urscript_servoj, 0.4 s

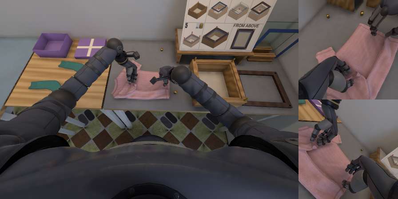R joints 22 26 -46 115 13 -80 38, 477 -80 837, 0 0 -100, 97 25 0, 26, tips 15 26 124, 21 67 126, 4 68 125, -13 68 122, -28 70 109. L joints 41 21 -46 80 53 -90 15, 497 102 808, -57 5 -82, -72 44 53, 17, tips 15 -31 124, 21 -63 126, 4 -63 125, -13 -65 123, -29 -66 110. Torso joints 721. Base. Head 0 66. Camera 110 0 1409, 41 0 -91, 0 -100 0
servoj([0.3917, 0.4575, -0.8078, 2.0087, 0.2238, -1.3969, 0.6719]) # right
rq_move(185) # right
set_thumb([0.015, 0.026, 0.124]) # right
set_index([0.021, 0.067, 0.126]) # right
set_middle([0.004, 0.068, 0.125]) # right
set_ring([-0.013, 0.068, 0.122]) # right
set_little([-0.028, 0.070, 0.109]) # right
servoj([0.7149, 0.3682, -0.8091, 1.4001, 0.9263, -1.5794, 0.2673]) # left
rq_move(210) # left
set_thumb([0.015, -0.031, 0.124]) # left
set_index([0.021, -0.063, 0.126]) # left
set_middle([0.004, -0.063, 0.125]) # left
set_ring([-0.013, -0.065, 0.123]) # left
set_little([-0.029, -0.066, 0.110]) # left
set_torso([0.721])
set_base([0.000, 0.000, 0.0000])
set_head([-0.0012, 1.1510])

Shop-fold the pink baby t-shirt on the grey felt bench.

set_index([0.021, 0.068, 0.126]) # right
set_ring([-0.012, 0.068, 0.122]) # right
set_little([-0.027, 0.070, 0.109]) # right
servoj([0.7299, 0.3606, -0.8076, 1.3772, 0.9288, -1.5802, 0.2566]) # left
rq_move(175) # left
set_thumb([0.015, -0.024, 0.124]) # left
set_index([0.021, -0.069, 0.125]) # left
set_middle([0.004, -0.069, 0.125]) # left
set_ring([-0.012, -0.070, 0.121]) # left
set_little([-0.028, -0.072, 0.109]) # left
set_base([0.000, 0.000, 0.0002])
set_head([0.0007, 1.1504])
